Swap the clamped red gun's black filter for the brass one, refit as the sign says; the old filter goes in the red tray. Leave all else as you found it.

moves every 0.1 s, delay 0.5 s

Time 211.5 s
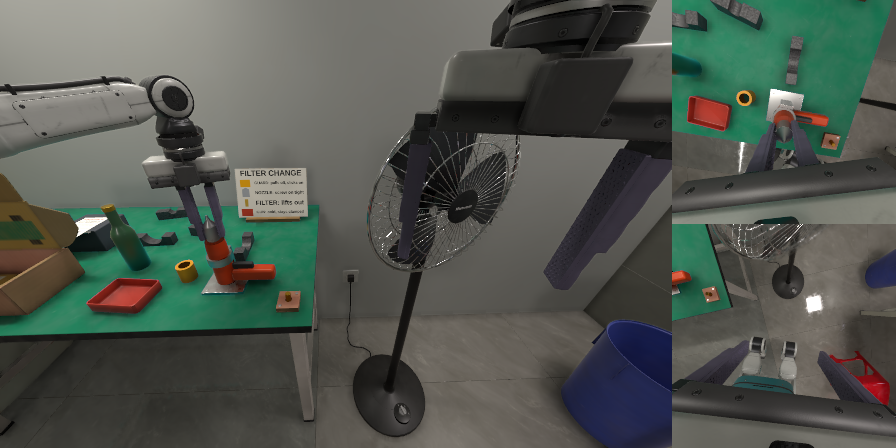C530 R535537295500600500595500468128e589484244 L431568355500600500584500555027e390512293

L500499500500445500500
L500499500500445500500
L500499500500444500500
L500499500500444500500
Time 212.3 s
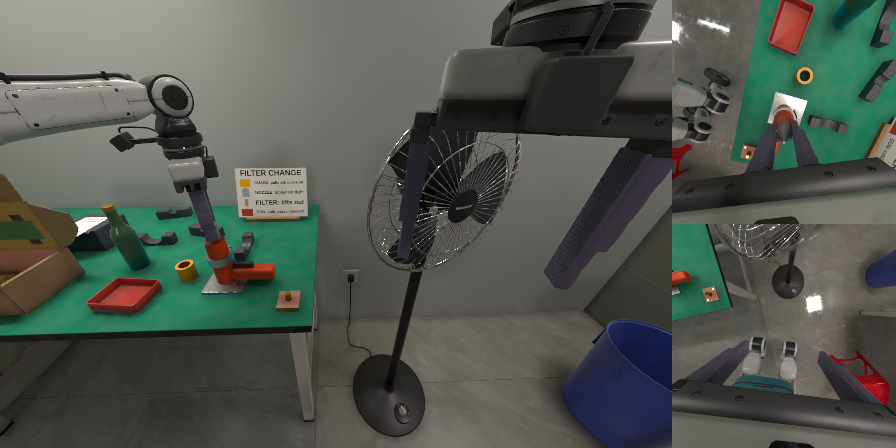C530 R535537295500600500595500468128e589484244 L431568355500600500446500584027e391508291

L500498501500445500500
L500498501500445500500
L500498501500444500500
L500498501500444500500
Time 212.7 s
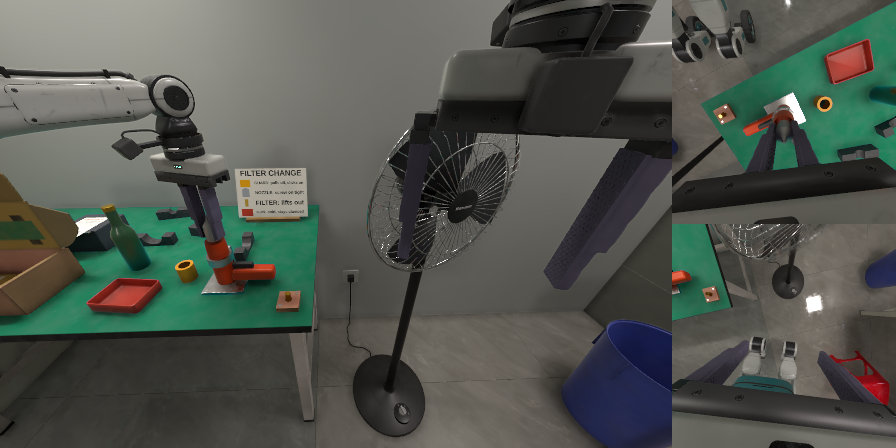C530 R535537295500600500595500468128e589484244 L431568355500600500401500517027e392505291

L500498501500445500500
L500498501500445500500
L500498501500445500500
L500498501500445500500
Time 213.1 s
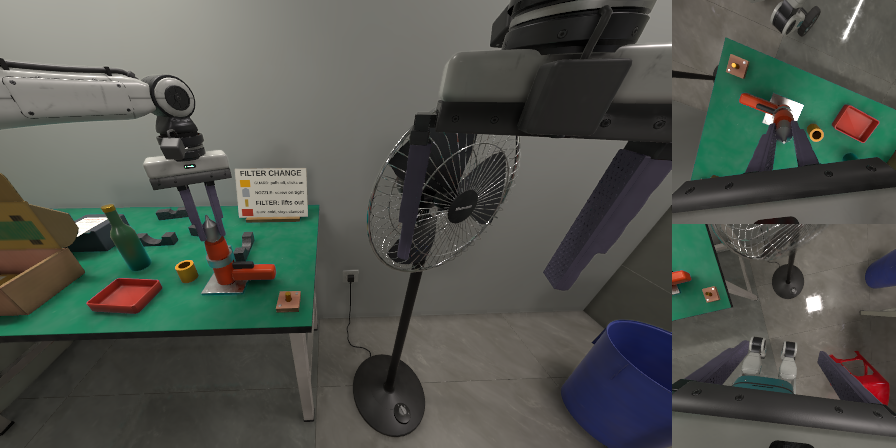C530 R535538295500600500595500468128e589484244 L431568355500600500428500430027e394501289

L500498500500447500500
L500498500500457500500
L500498500500469500500
L500498500500483500500
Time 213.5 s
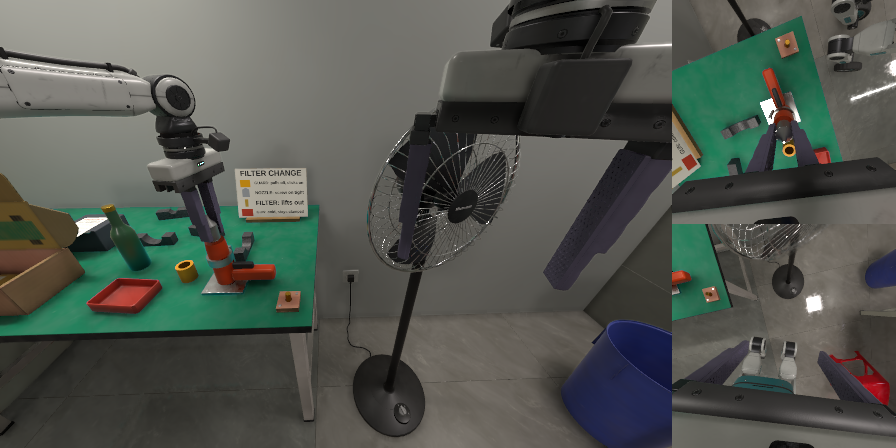C530 R535537295500600500595500468128e589484244 L431568355500600500504500400027e397497288

hold
hold
L500498500500502500511
L500498500500505500500
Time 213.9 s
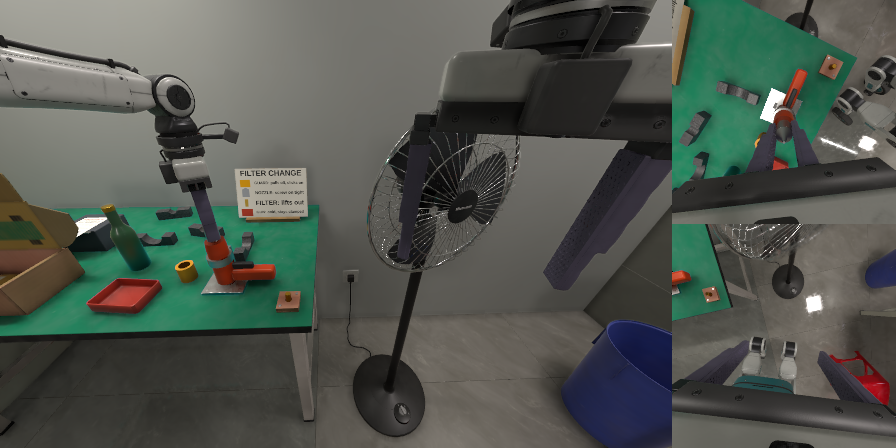C530 R535538295500600500595500468128e589484244 L431568355500600500560500420027e399494287

L500498500500512500500
L500498500500521500500
L500501500500536500500
L500501500500549500500
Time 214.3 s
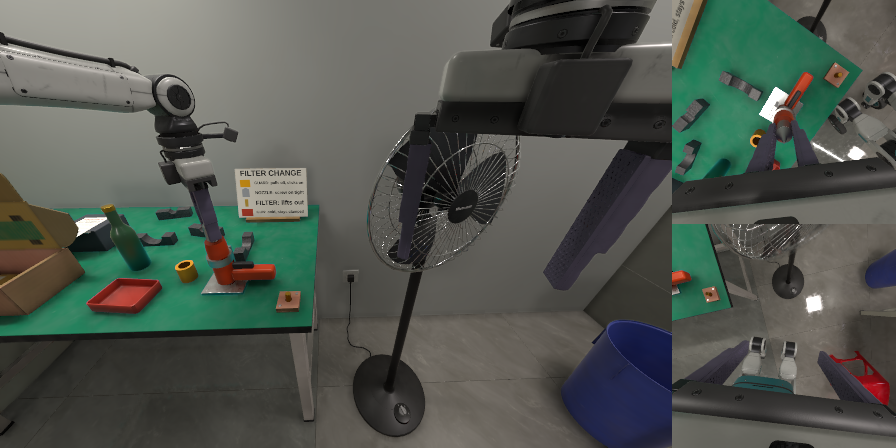C530 R535538295500600500595500468128e589484244 L431568355500600500566500425027e400493287

L500501499500554500500
L500501499500555500500
L500501500500555500500
L500500500500555500500
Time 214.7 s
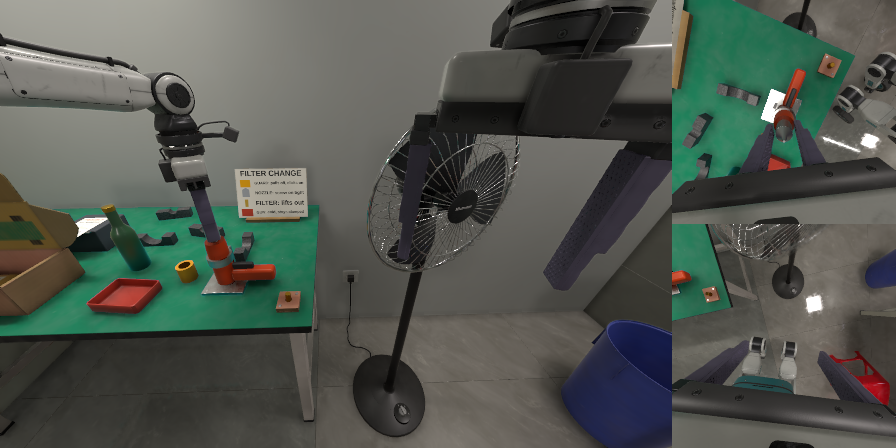C530 R535538295500600500595500468128e589484244 L431567355500600500538500408038e398495287

L500500500500555501500
L500500500500555501500
L500501500500555500500
L500500500499555500500
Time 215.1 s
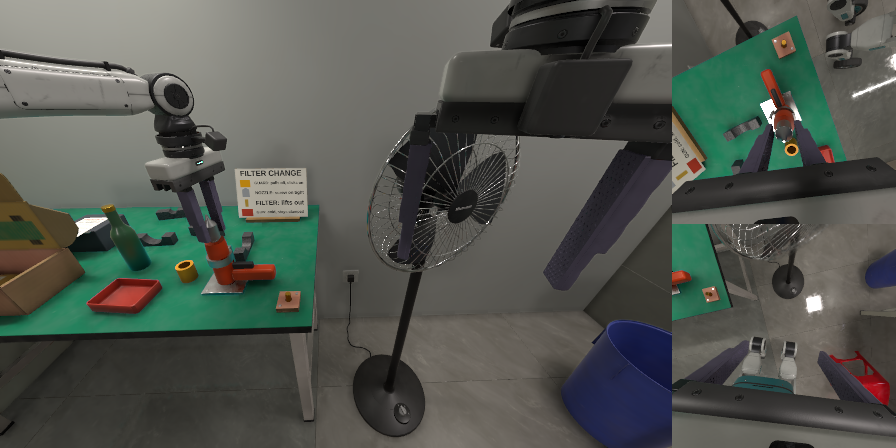C530 R535538295500600500595500468128e589484244 L431567355500600500458500409038e395499289

L500500500500555500500
L500500500500555500500
L500500500500556500500
L500500500500556500500
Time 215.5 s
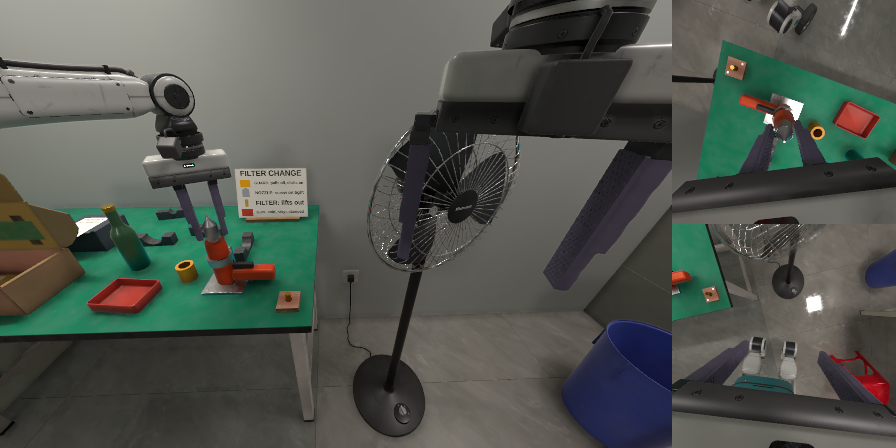C530 R535538295500600500595500468128e589484244 L431568355500600500408500460038e393502290

L500500500500555500500
L500501500500555500500e497509503
L500501500500555500500
L500500500500555500500
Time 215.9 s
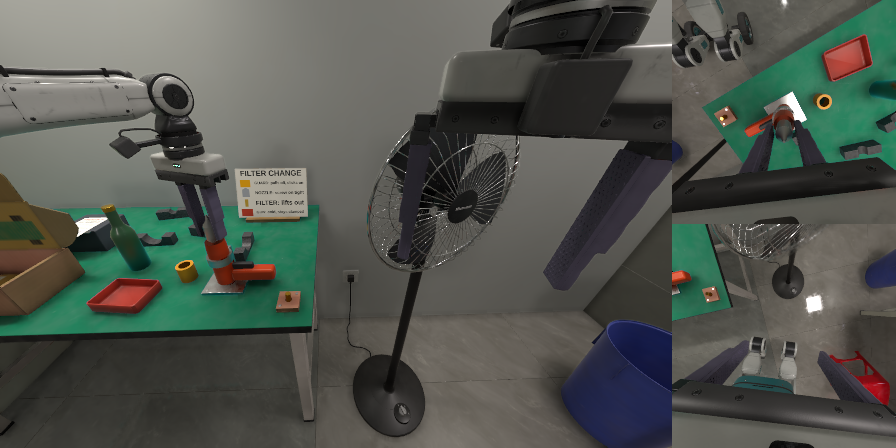C530 R535538295500600500595500468128e589484244 L431568355500600500409500541038e392505290

L500499500501555500500
L500500500501555500500
L500501500500555500500
L500501500500555500500
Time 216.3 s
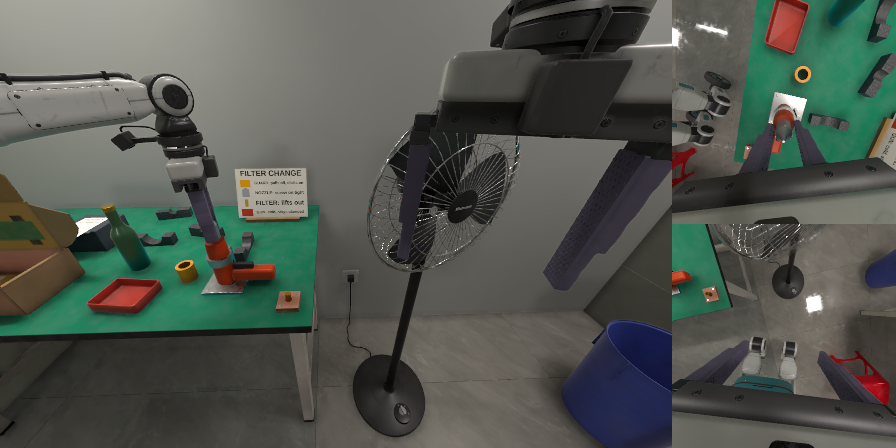C530 R535538295500600500595500468128e589484244 L431568355500600500470500595038e391508292

L500500500500555500500
L500500500500555500500e499507503
L500500500500555500500
L499500500500553500500
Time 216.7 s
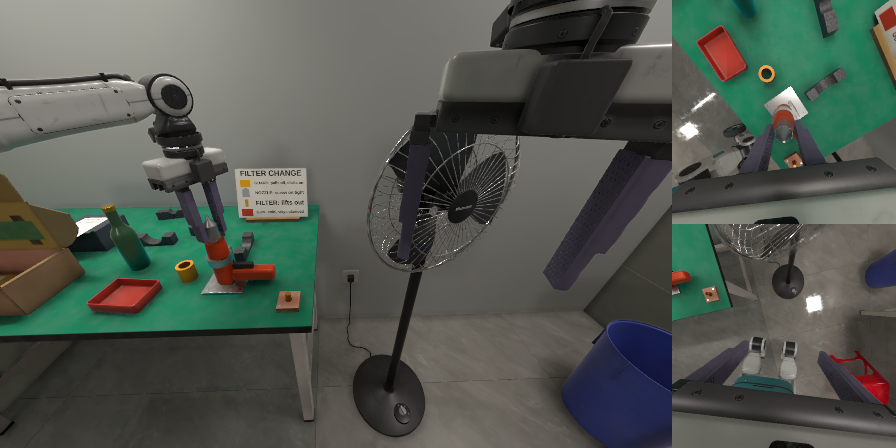C530 R535538295500600500595500468128e589484244 L431568355500600500559500581038e390511292

L500500500500542500500
L500500500500529500462
L500500500500516500500
L500500500500507500500
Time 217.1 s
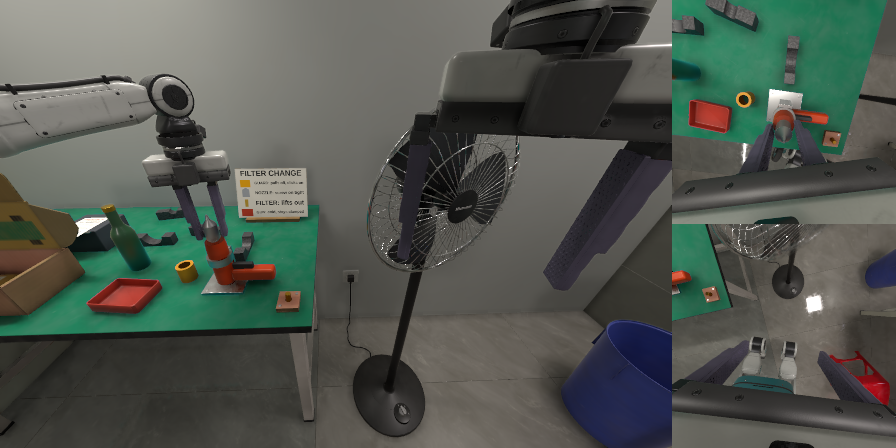C530 R535538295500600500595500468128e589484244 L431568355500600500598500521038e390512293

hold
hold
L500500500500500500500
hold
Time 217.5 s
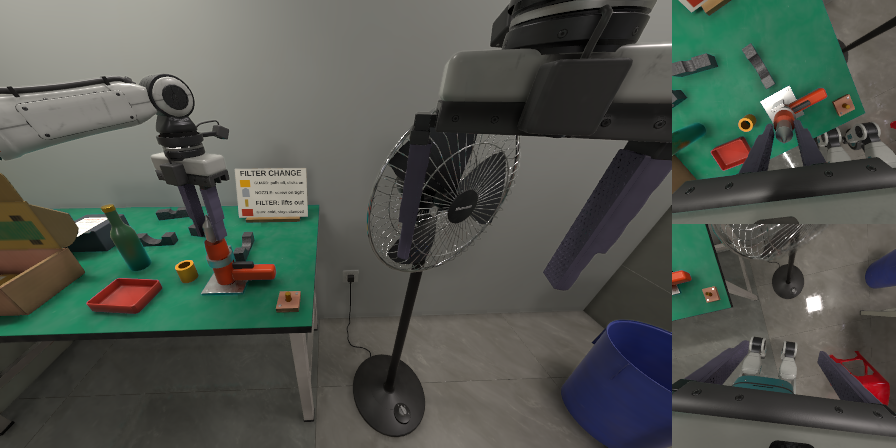C530 R535537295500600500595500468128e589484244 L431568355500600500594500465028e390513293

hold
L500500500500489500500
L500500500500475500500
L500500500500461500500
L500500500500451500500e500499499
L500500500500446500500
L500500500500445500500
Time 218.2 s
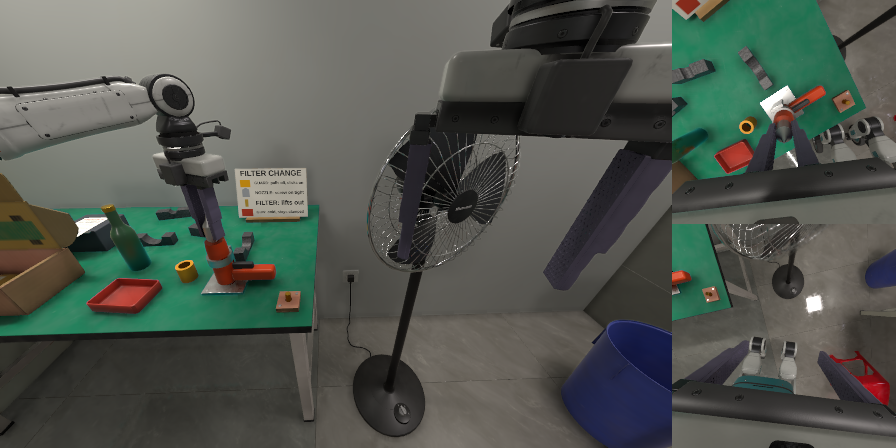C530 R535537295500600500595500468128e589484244 L431568355500600500593500464027e390513293

L500500500500445500500
L500500500500445500500
L500499500500445500500e501497499
L500499500500445500500
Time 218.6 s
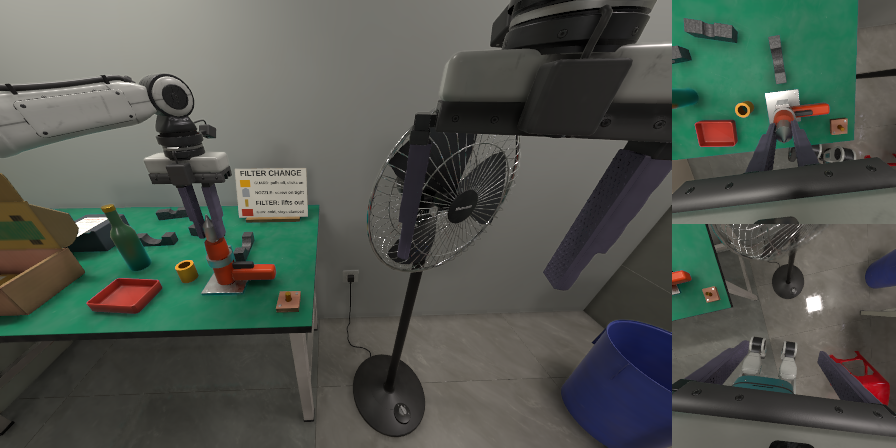C530 R535537295500600500595500468128e589484244 L431567355500600500597500526027e390512293

L500499500500445500500
L500499500500445500500
L500499500500445500500
L500499500500444500500e502496500
